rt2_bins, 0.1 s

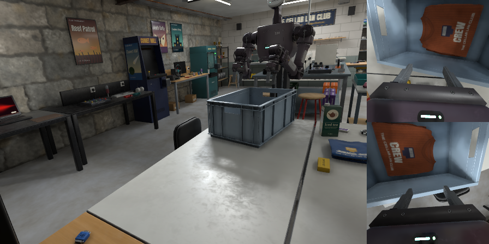R 508 -116 366, 24 -1 -97, 97 -4 24, 81. L 519 137 366, 24 -1 -97, -97 4 -24, 79. Base. Camera 2002 687 589, -70 -65 -30, -66 75 -8

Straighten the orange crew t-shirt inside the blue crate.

1 128 128 128 128 128 128 68 128 128 128 128 128 128 71 128 128 128
